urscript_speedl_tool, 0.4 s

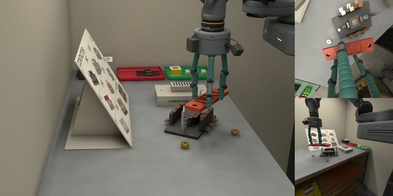R 181 436 1145, 1 100 0, 10 0 100, 70. Base. Camera 1427, 0 36 93, 100 -1 0

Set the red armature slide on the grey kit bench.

speedl(in_tool([-0.079, -0.186, 0.051, 0.02, 0.00, 0.37]), a=5)
rq_move(133)
set_base([0.000, 0.000, 0.000])
